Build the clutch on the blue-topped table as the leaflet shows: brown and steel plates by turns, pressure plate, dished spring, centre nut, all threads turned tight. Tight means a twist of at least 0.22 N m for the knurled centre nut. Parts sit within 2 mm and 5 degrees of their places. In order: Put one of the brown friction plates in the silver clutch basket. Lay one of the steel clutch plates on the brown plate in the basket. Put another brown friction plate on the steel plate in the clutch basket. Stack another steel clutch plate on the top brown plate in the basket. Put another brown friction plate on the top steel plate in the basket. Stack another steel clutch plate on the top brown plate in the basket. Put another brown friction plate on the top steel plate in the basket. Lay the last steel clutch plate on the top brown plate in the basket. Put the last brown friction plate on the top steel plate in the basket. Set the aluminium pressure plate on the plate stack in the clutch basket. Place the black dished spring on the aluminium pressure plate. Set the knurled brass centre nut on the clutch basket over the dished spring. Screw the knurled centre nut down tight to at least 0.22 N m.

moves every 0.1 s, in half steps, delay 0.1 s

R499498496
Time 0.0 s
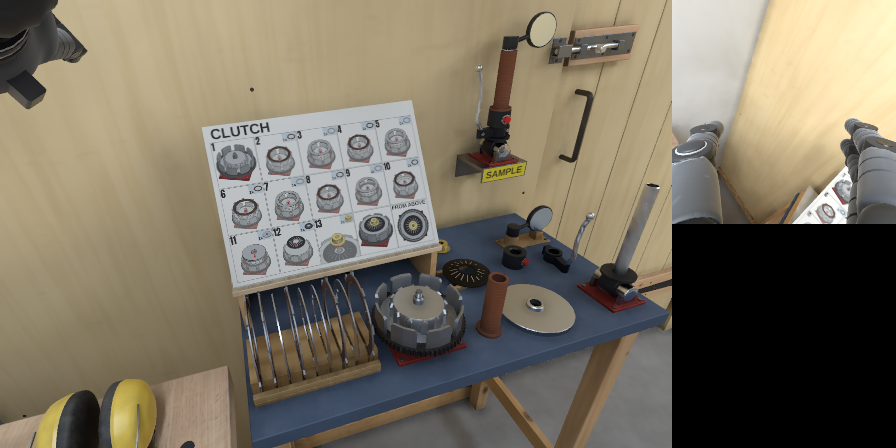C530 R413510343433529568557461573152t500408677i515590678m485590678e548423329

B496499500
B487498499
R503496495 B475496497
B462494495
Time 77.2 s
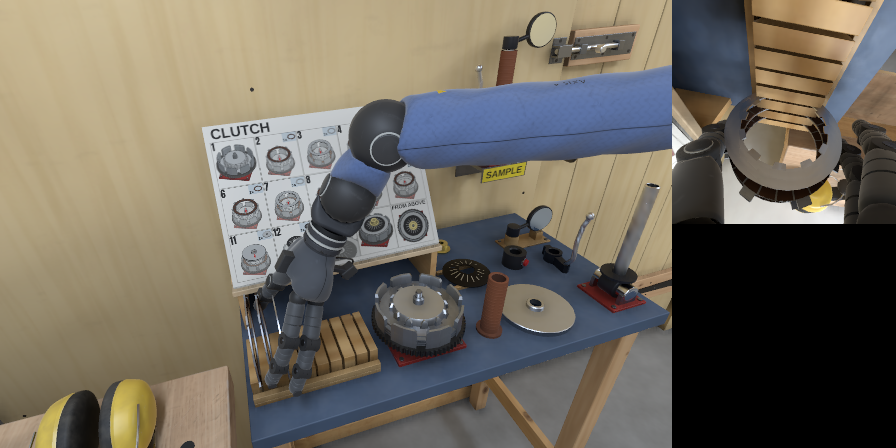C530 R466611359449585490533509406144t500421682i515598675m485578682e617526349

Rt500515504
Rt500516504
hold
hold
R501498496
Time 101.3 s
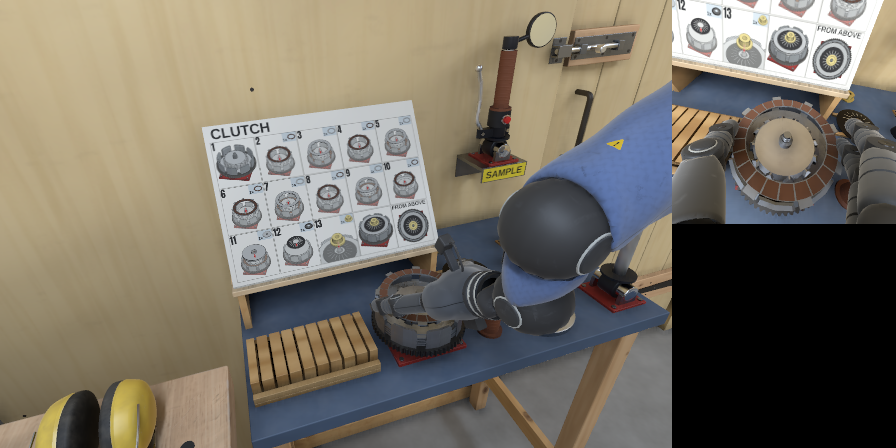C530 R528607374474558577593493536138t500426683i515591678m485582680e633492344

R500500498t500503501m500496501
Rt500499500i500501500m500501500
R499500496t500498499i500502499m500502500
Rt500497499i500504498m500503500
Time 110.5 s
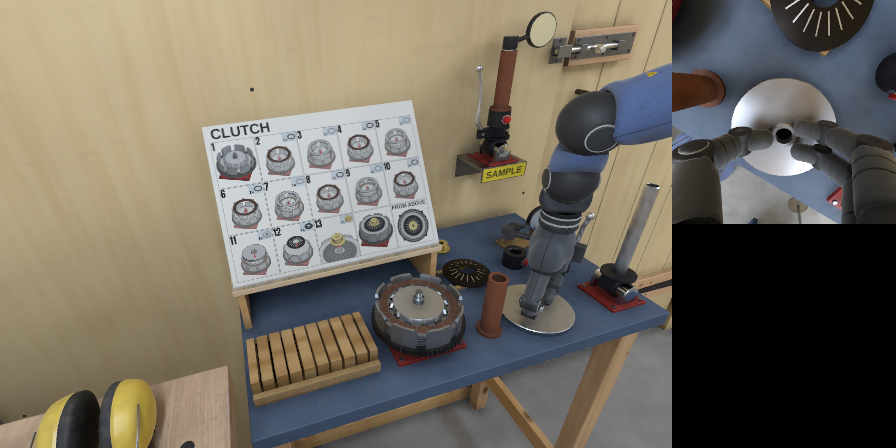C530 R588629385500600501567500575021t500476659i515520660m485519660e678499340

R498466498t500509495i500491496m500492496
R498454498t500511495m500491496
R495432497t500512493i500490495m500490495
R491410496t500513493i500489495e495456487
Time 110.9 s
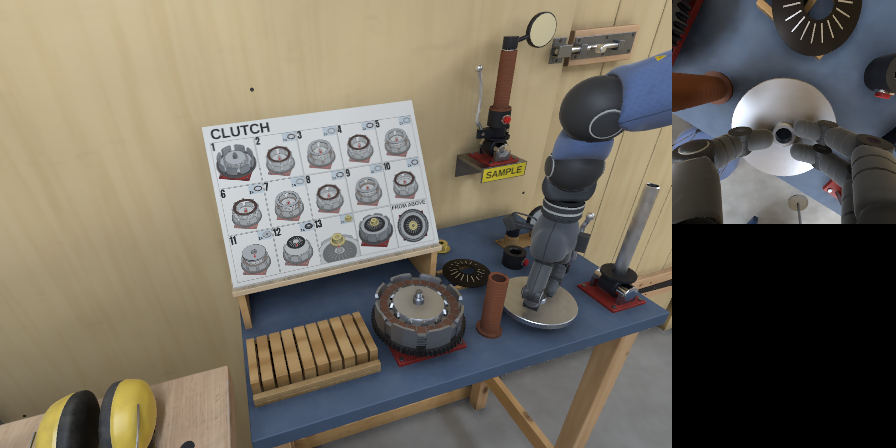C530 R588622385500600501567500575020t500476659i515520660m485519660e679496339

R486386497e492442482
R484370498498502498500e490438479
R484360496e488438479
R479366495e481434477
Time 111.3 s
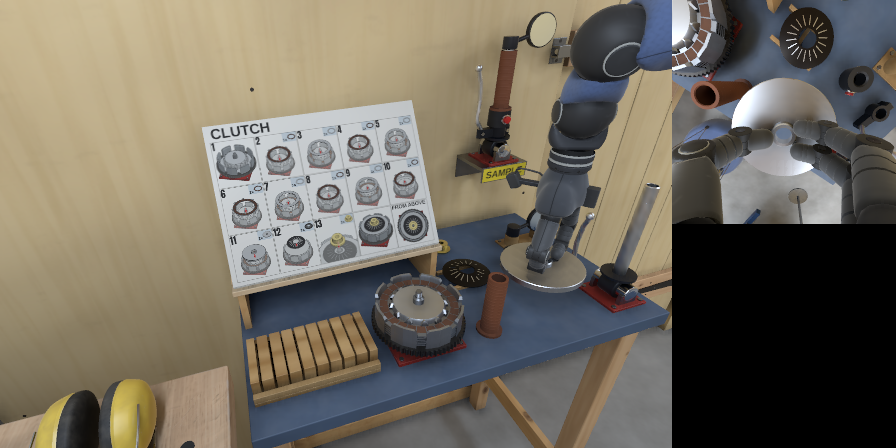C530 R586599384500600501567500574020t500476659i515520661m485519660e679485335

R452386485500500500500e452418477
R420412473e425428485
R391444465e409458502
R376472459e401482512
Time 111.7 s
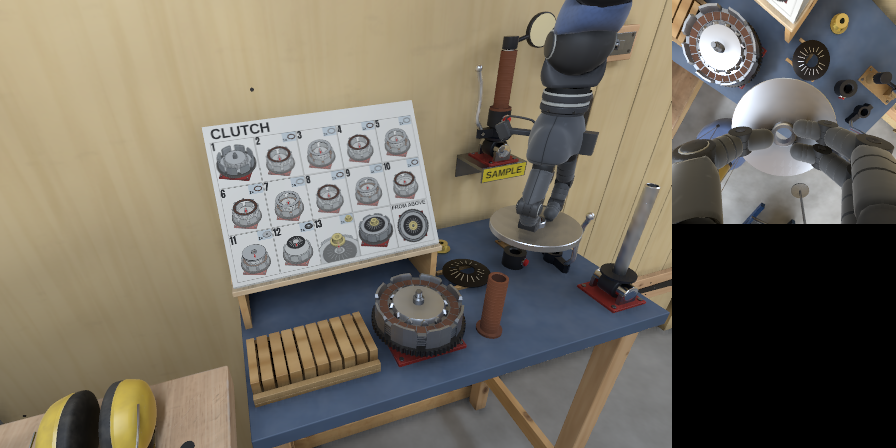C530 R574578381500600501567500574020t500476659i515520661m485519660e671469330

R371486456
R374494457
R393526463
R414564470500498500500
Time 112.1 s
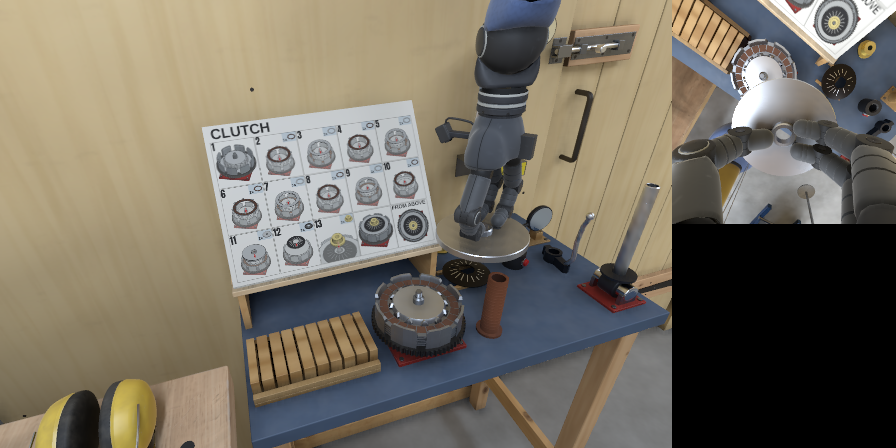C530 R548577372500600500567499574020t500476659i515520661m485519660e650466332

R445592481
R465596490e467556529
R487572495e487544522
R495546495e494532515
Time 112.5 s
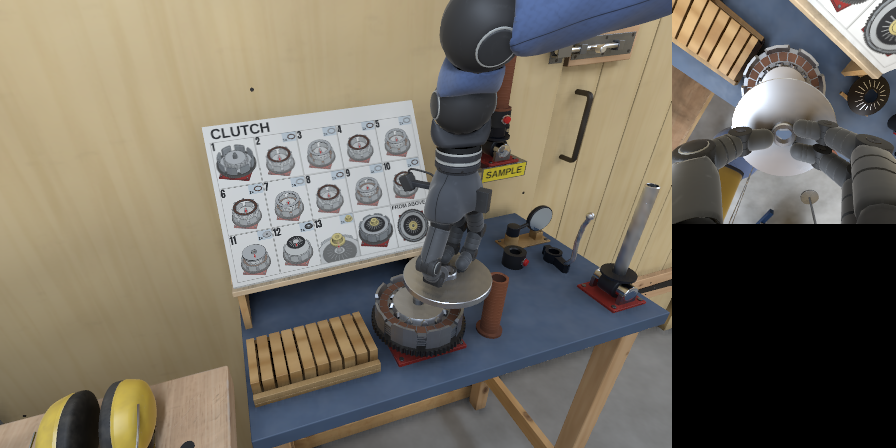C530 R537595369501600500567499575020t500476659i515520661m485519660e637475337

R499520496e500520508
Re501510504
hold
hold
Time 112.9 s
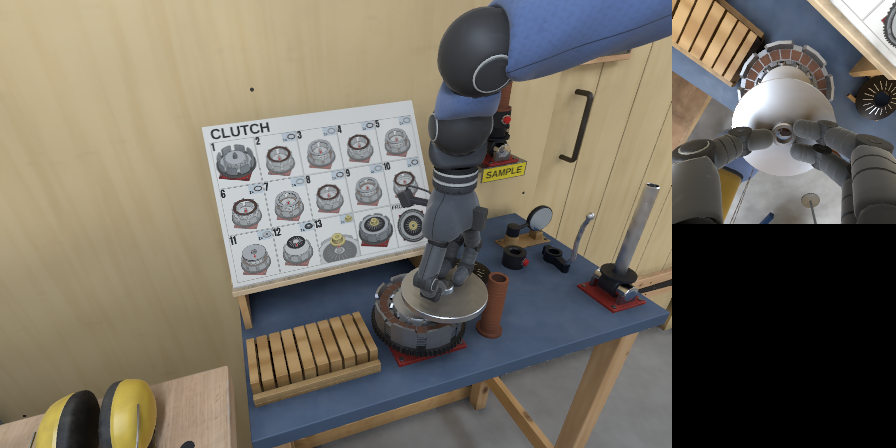C530 R537600368501600500567499575020t500476659i515520661m485519660e636478338

R490500506500500502500
R480502516501500504500
R469504526501500504500
R467508529501500504500
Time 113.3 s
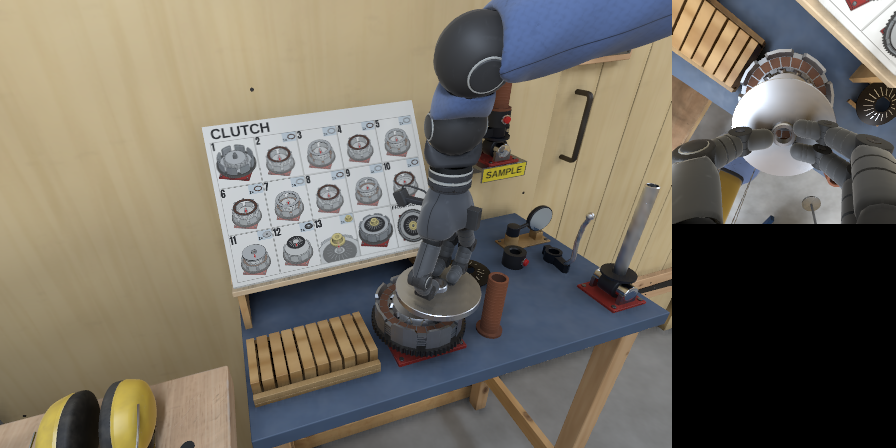C530 R534601371499600500567501575020t500476659i515520661m485519660e636479339

R472518522
R480526514502500502500
R490532506
R496534501
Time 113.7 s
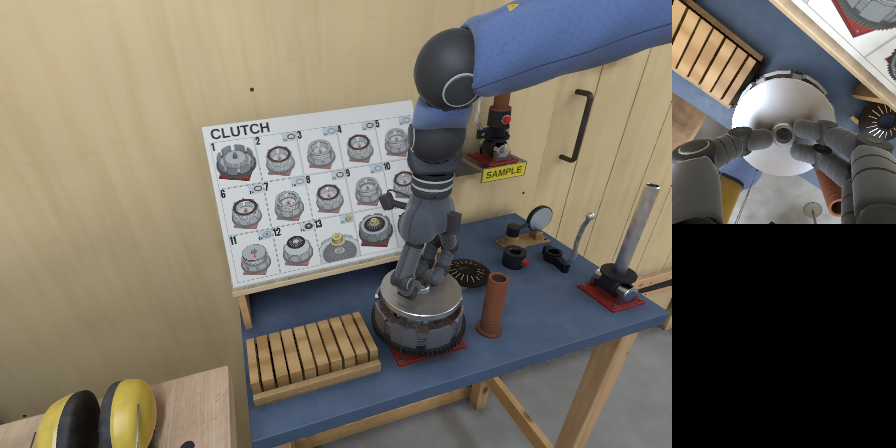C530 R529606376497600500567502575020t500476659i515520661m485519660e631483340

R500526498
R499518496
R499506496
hold
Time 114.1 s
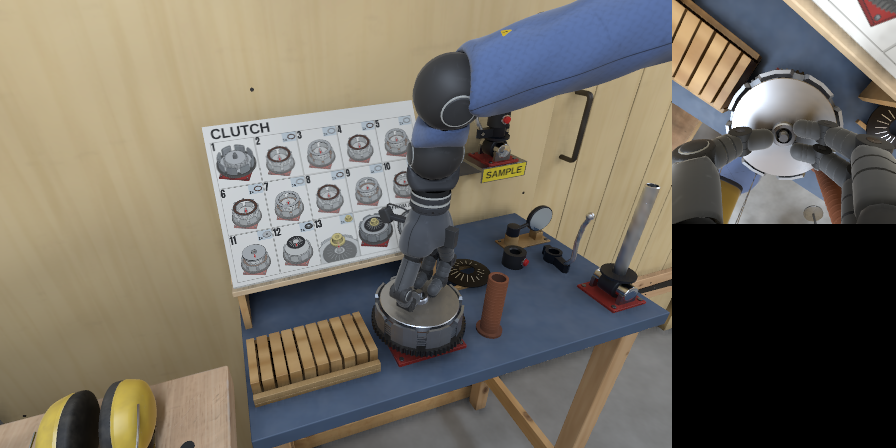C530 R529612376497600500567502575020t500476659i515520661m485519660e630487342

hold
R498496498t500510494i500492496m500493496
Rt500503498i500497499m500497499
Rt500499500i500501500m500501500
Rt500498500i500502500m500502500
Rt500496500i500504500m500504500
Ri500505500m500506500
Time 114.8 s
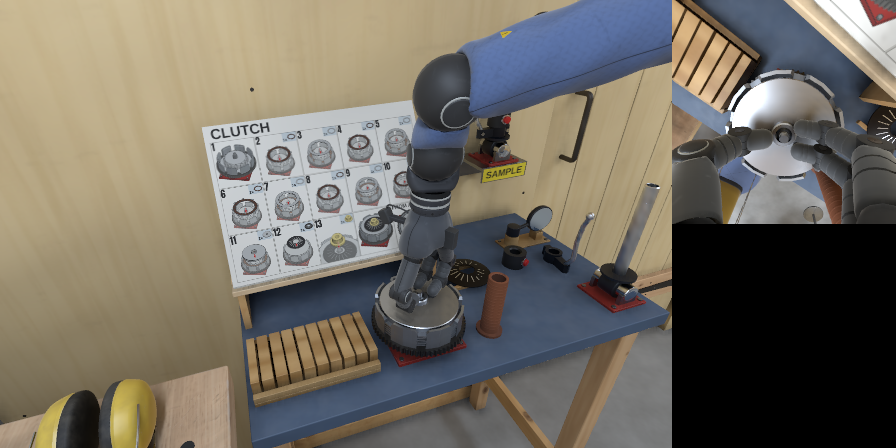C530 R529611376497600501567502575023t500475659i515521661m485520660e630487342

Rt500498500
hold
Rt500501500
R498488498
R498474498i500500499
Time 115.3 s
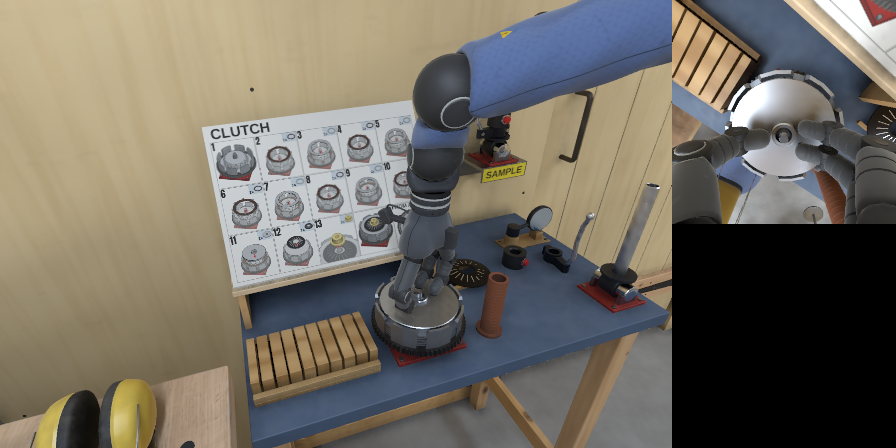C530 R529611376497600501567502575030t500473659i515525661m485525660e630487342

R499458496
R501448496
R501454496
R498466498
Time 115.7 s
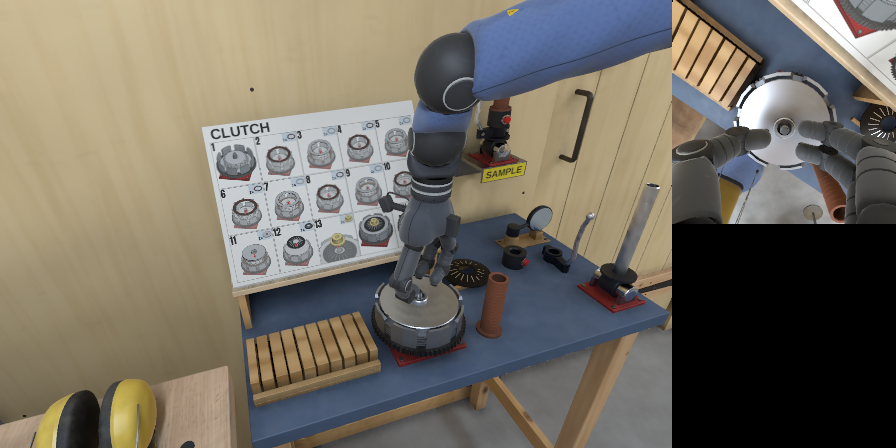C530 R529605376496600501567502575029t500473659i515525660m485525660e631484340

R498484498
hold
hold
hold
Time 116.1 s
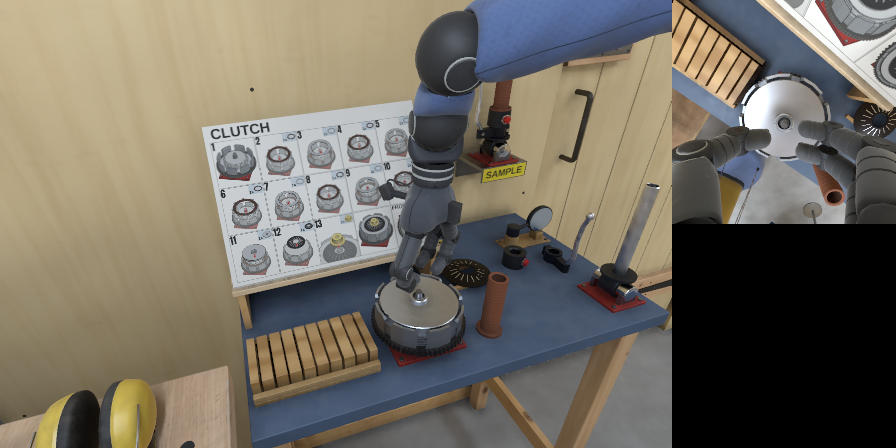C530 R529600376496600501567502575029t500473659i515525660m485525660e631481340

Rt500498502i500502503m500502502
Rt500484513i500516513m500516512
R498496498t500463520i500540520m500540520
Rt500448515i500550515m500550515
Rt500454504i500542505m500542505
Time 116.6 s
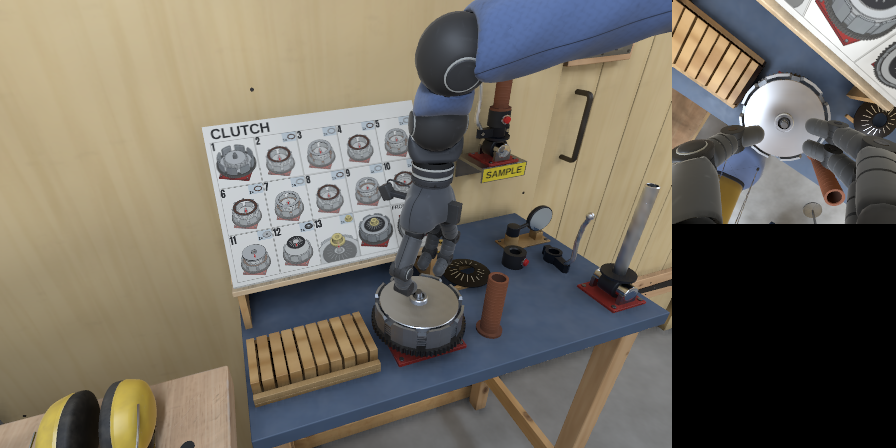C530 R529600376497600501567502575064t500456673i515543674m485543674e631481340

Rm500523499
Rt500487497i500514497m500515497
Ri500508498m500508498
hold
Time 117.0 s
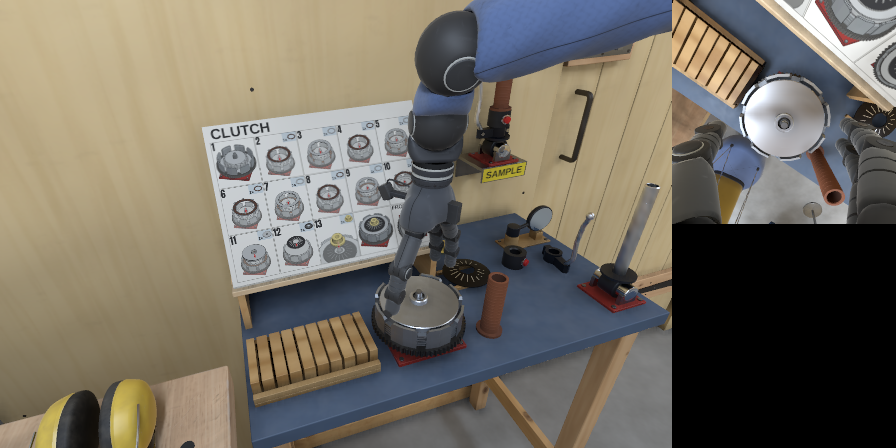C530 R529600376497600501567502575152t500410677i515586679m485586679e631481340

Rt500504500i500497500m500497500
R502486498500502500500t500512500i500488500m500488500e498494498
R508472500500506500500t500512500i500488500m500488500
R529456509500516500500t500510500i500489500m500489500
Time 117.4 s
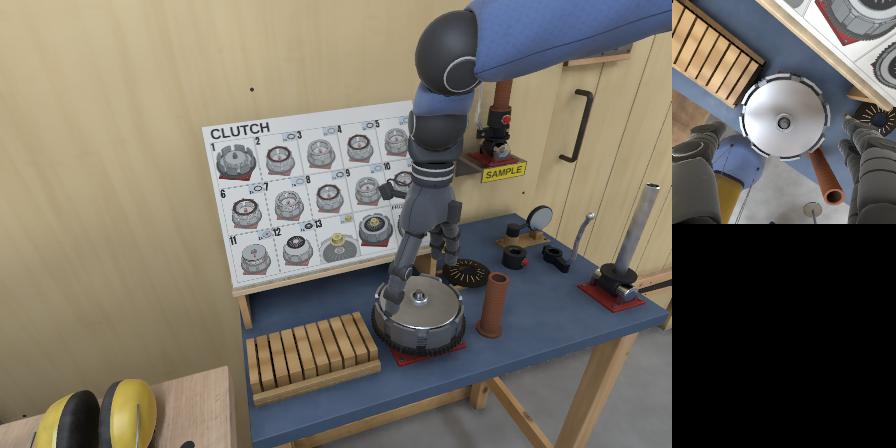C530 R529600376497600500567502574148t500414677i515584679m485584679e631481339

R553452518500528500500t500507500i500489500m500489500
R571460533500548498500t500506500i500489500m500489500
R575476542498566498500t500506500i500489500m500489500
R572490545498576498500t500506500i500489500m500489500
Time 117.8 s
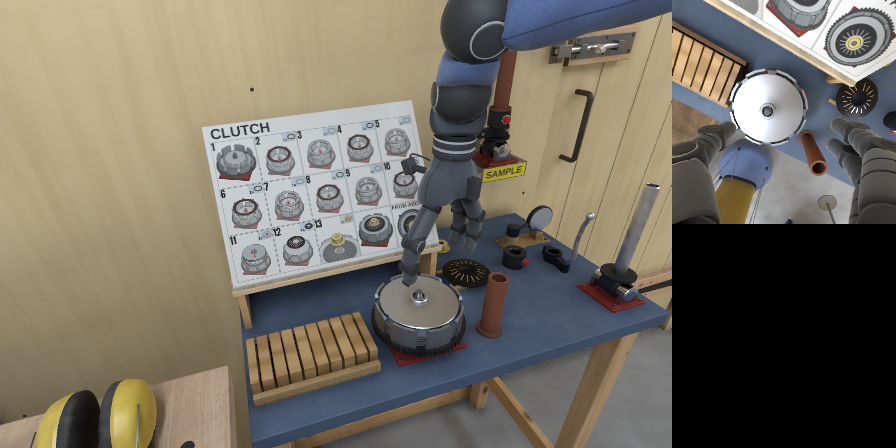C530 R539591380497600501581502559121t500426677i515569678m485569678e640477338

R568498544498576498500t500507500i500489500m500489500
R566500544500576498500t500508500i500489500m500489500e533510501
R564500541500574498500t500509500i500496500m500496500e524494495
R564498541500574498500t500509500i500495500m500495500e525502498
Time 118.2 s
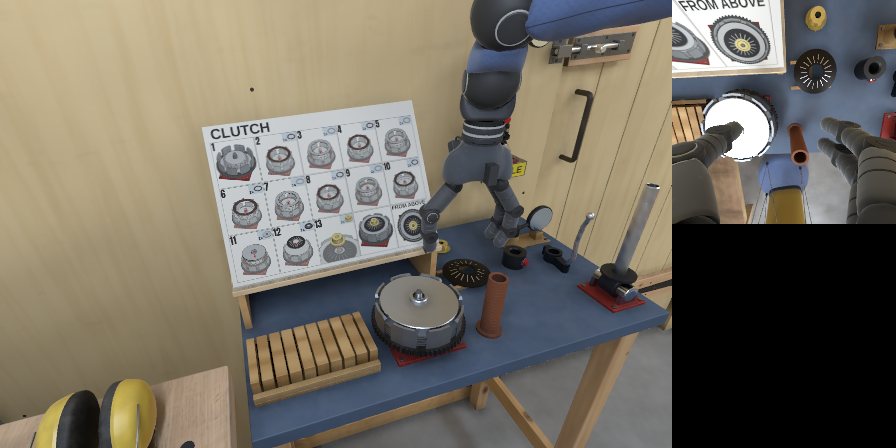C530 R553591390498600501600502508099t500434677i515556678m485556678e650481339

R565498546498576500500t500509500m500497500e528520504
R563508549498576500500t500499500i500498500m500498500
R554522551498572498500t500505499i500493499m500492499e506526510
R521552552500556498500t500503500i500499500m500499500e472526514
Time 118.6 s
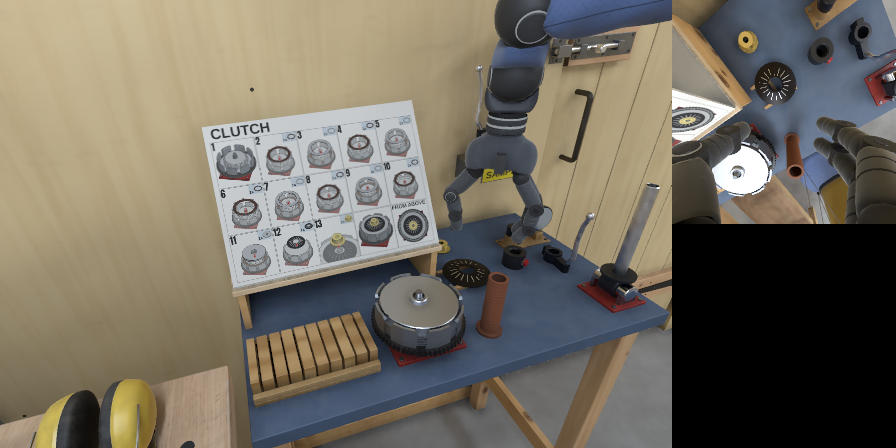C530 R567592401499600500589501455086t500443677i515552678m485552678e656483339

R486580552500538498500t500504500m500501500e443544524
R467590546502522498500t500502500
R466582539502514498500e449572527
R479560522502508500500i500501500e471562520
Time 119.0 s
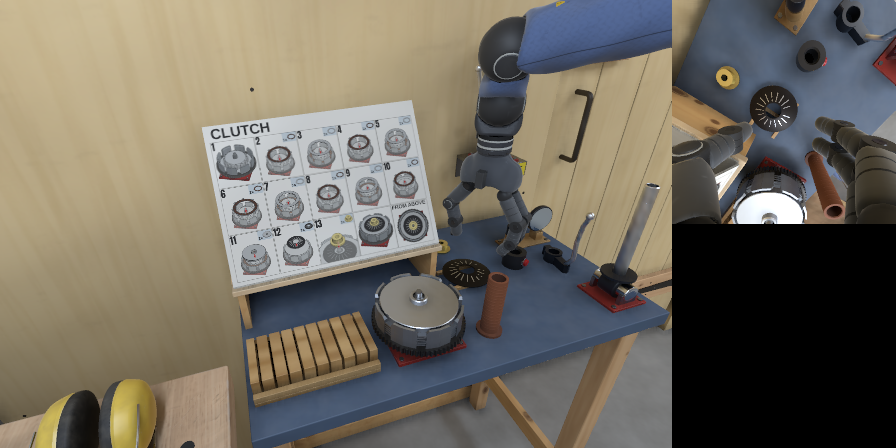C530 R567606412500600499571499429081t500446677i515550678m485551678e648491343

R490540506
R498518498
hold
hold
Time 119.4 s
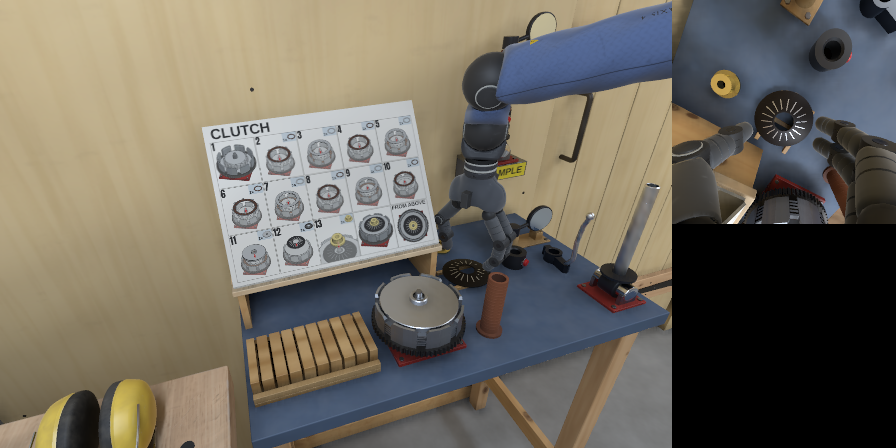C530 R565616415500600500568500427081t500447677i515551678m485551678e645499346

hold
R498512500498500500500
R498528500497500497500
R498540498497498497500
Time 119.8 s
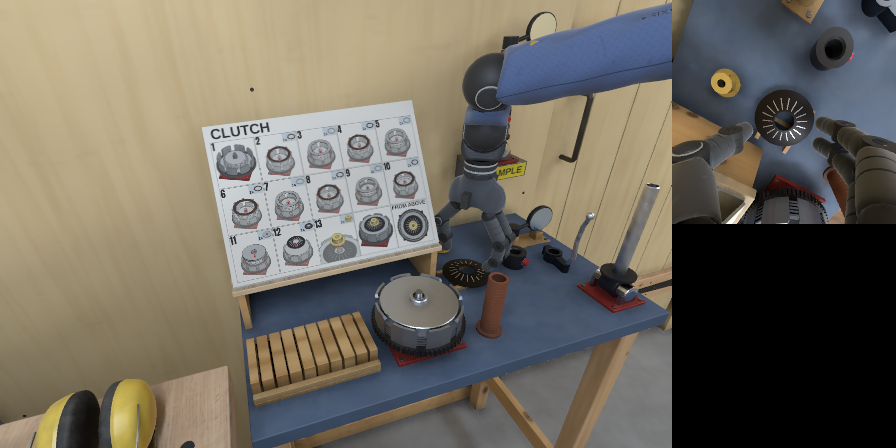C530 R564617415500600500568500427081t500447677i515551678m485551678e644499346

R498540498
R500530498500500500500
R501518496
R499506496
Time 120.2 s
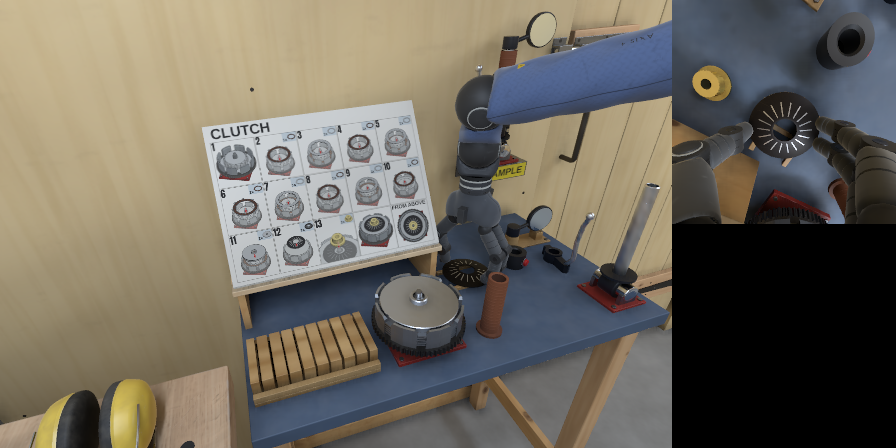C530 R564626415502600498569497427081t500447677i515551678m485551678e641504347

hold
hold
Rt500504500i500496500m500496500
R501504496t500512500i500488500m500488500
Rm500499500
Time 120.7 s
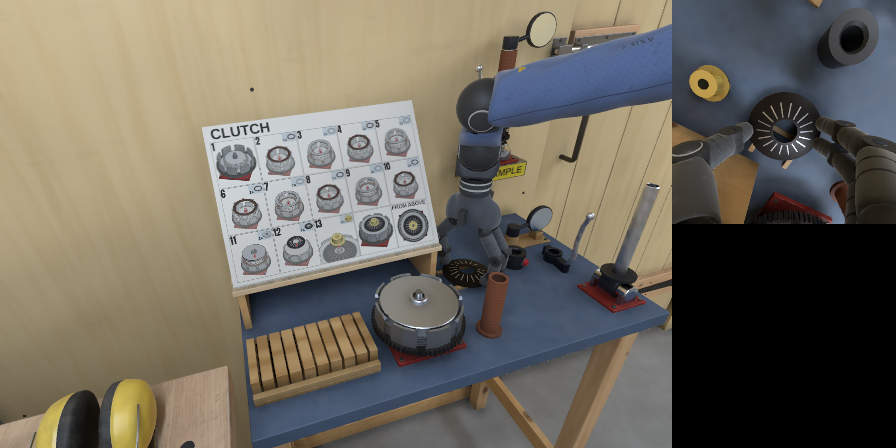C530 R564626415501600498568498427081t500448677i515551678m485551678e642505347

Rt500512500i500501500
R498504498t500503500i500500499
Rt500508499i500493499m500492499
Rt500515497i500485498m500485498
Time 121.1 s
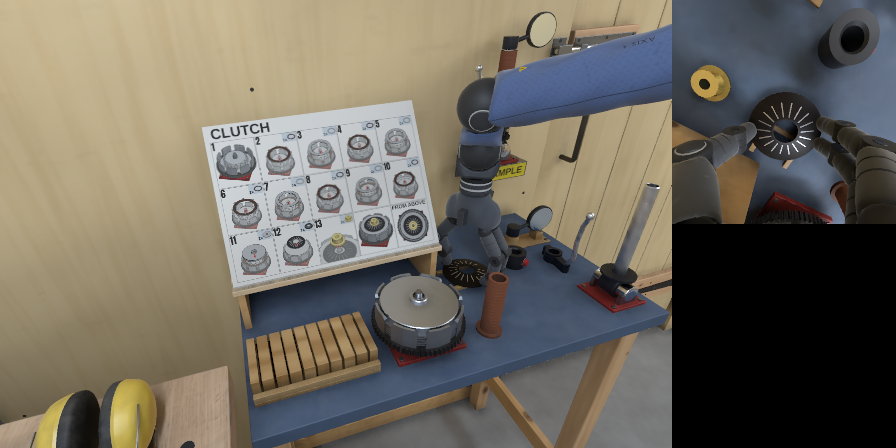C530 R564626415501600498568498427077t500452677i515552678m485552678e642505347

Rt500522496i500480498m500480498
hold
R498502498
hold
hold
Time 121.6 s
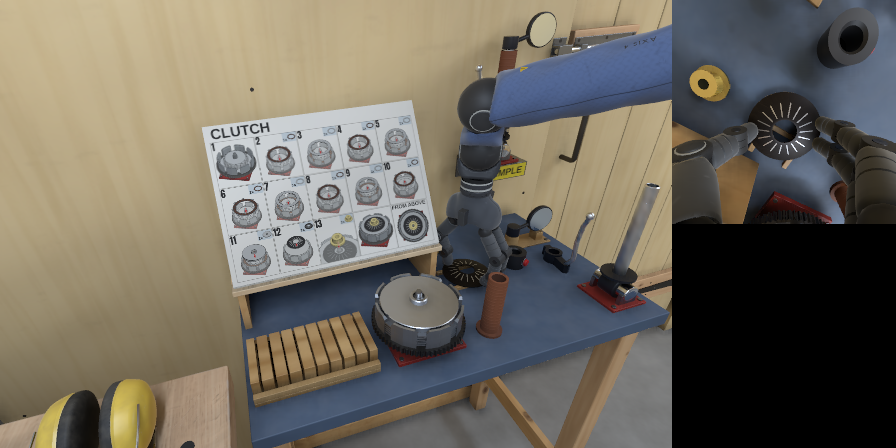C530 R564626415501600498568498427074t500454676i515550678m485550678e642505347

R500494498
R500486498
R499472496
R498454491
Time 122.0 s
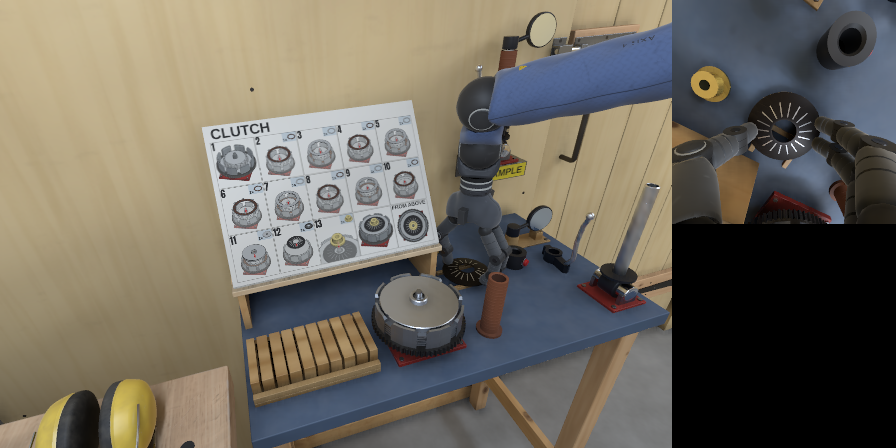C530 R564625415501600498568498427074t500453676i515550678m485550678e642504347

R501434478
R504418464
R506400446500498500500
R505388435
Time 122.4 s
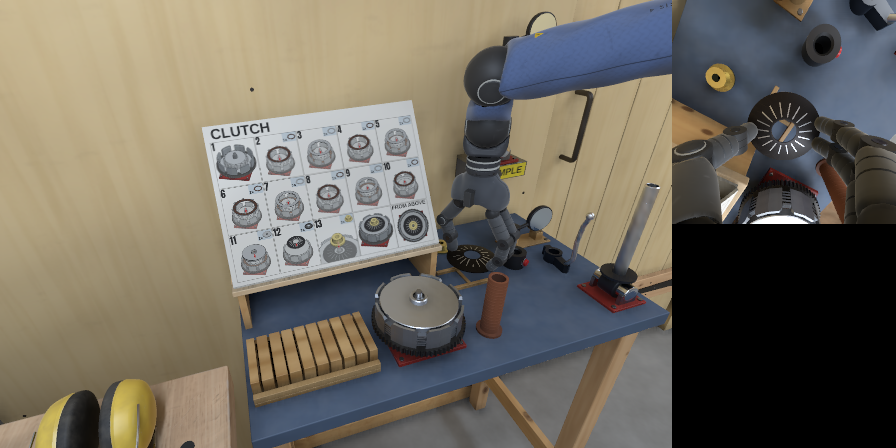C530 R565612410501600499569498427074t500453676i515550678m485550678e646497345

R490388426e522436476
R467402421e499438477
R430438420e457442482
R400474426e428464492
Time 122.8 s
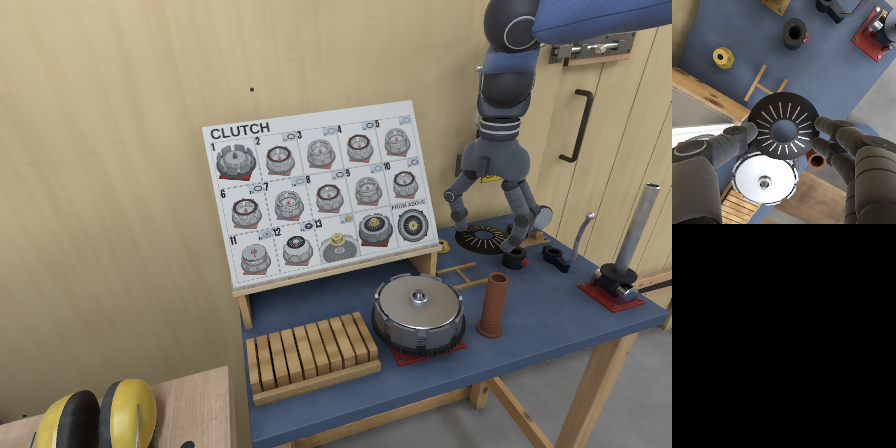C530 R562591396501600499569499428074t500453676i515550678m485550678e653484340

R383506428498502498500e413494503
R386522433e418516510
R398536442e426528512
R416540454502500502500e436528510
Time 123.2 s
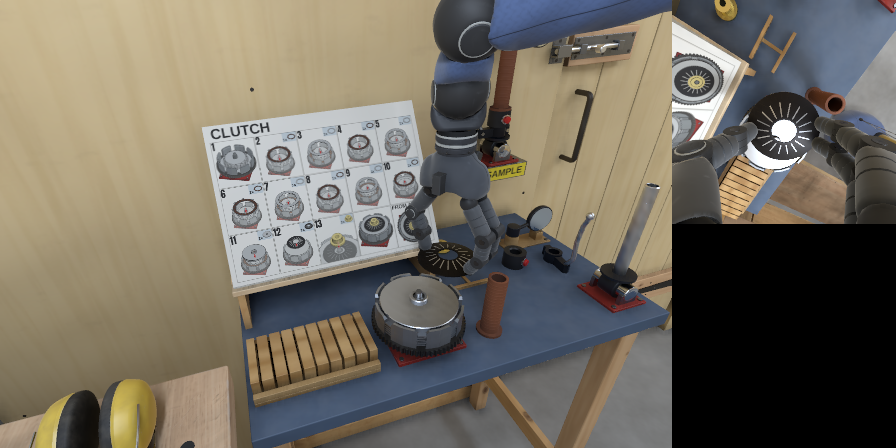C530 R539593381502600499568497427074t500453676i515550678m485550678e637479339

R444536469
R468528480
R489514493
R497504497
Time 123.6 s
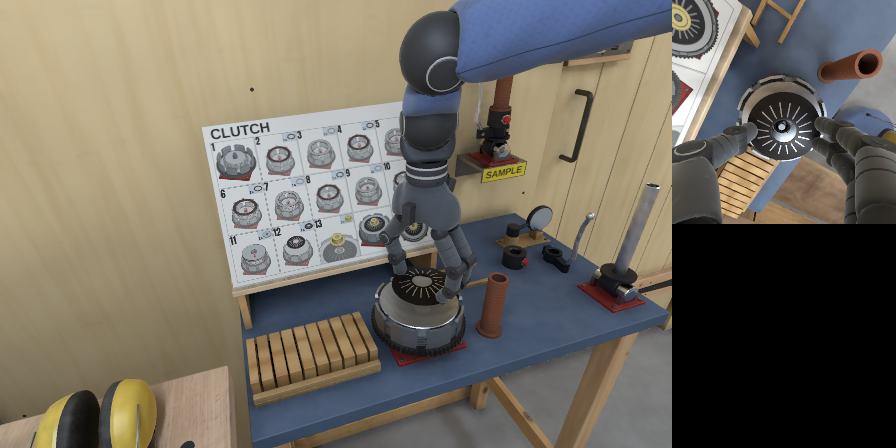C530 R529601376502600499568498427074t500453676i515550678m485550678e628484340

hold
hold
R497506497
R495516497498500500500
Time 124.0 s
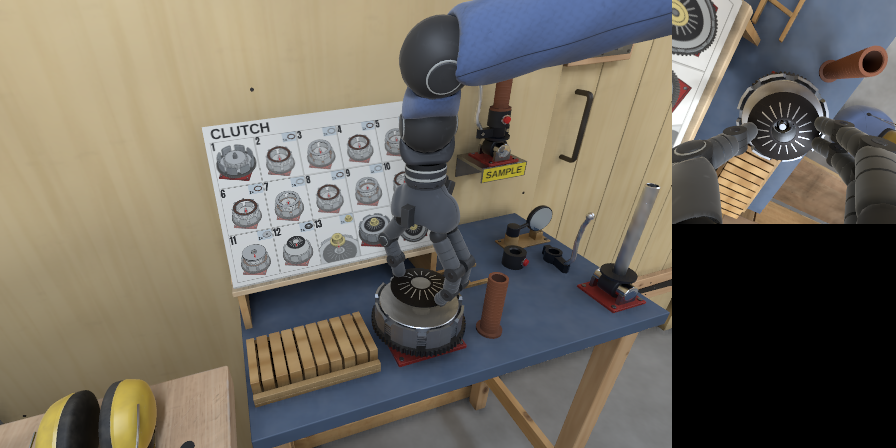C530 R529601376501600499568499427074t500453676i515550678m485550678e627484340

R497524497
R498524498
R498520498
R499512496
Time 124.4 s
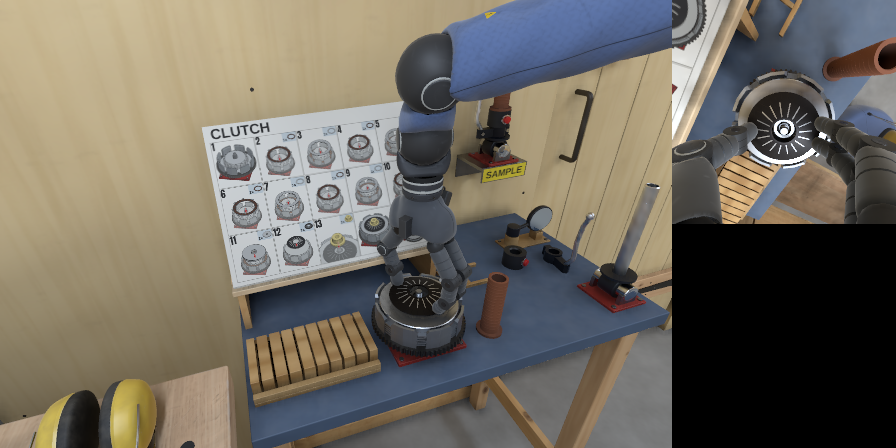C530 R528607376501600498568498427074t500453676i515550678m485550678e626487341

R499504496
hold
hold
R500498500
hold
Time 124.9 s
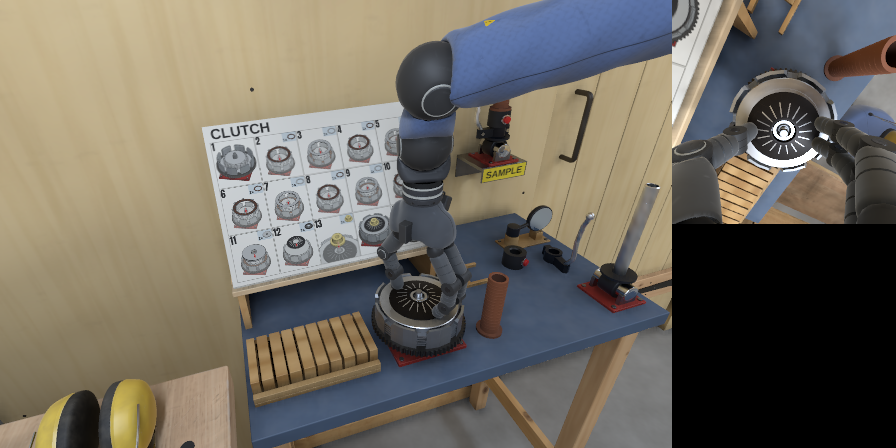C530 R528608376501600498568498427074t500453676i515550678m485550678e626489342

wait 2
Rt500518497i500484498m500484498
Rt500508499i500492499m500492499
Rt500496500i500501500m500501500
Rt500491500i500504500m500504500
Rt500490501i500505500m500505500
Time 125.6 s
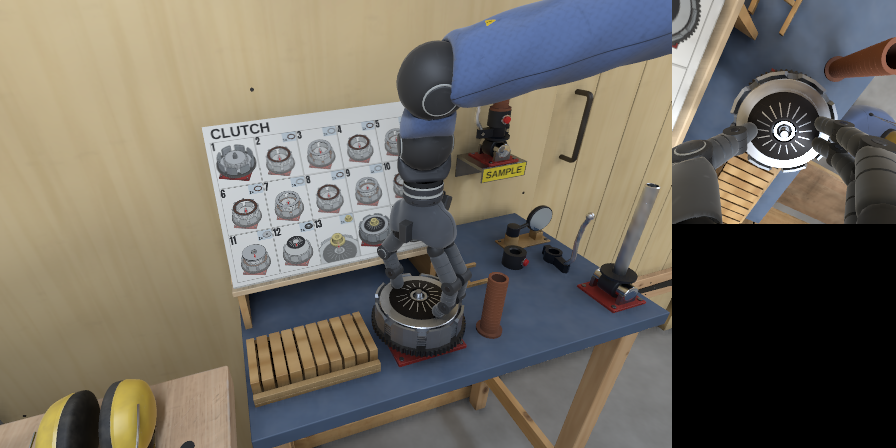C530 R528608376501600499568498427074t500453676i515550678m485550678e626489342

Rt500491501i500504500
Rt500495500i500501500m500501500
hold
R500494498t500500499
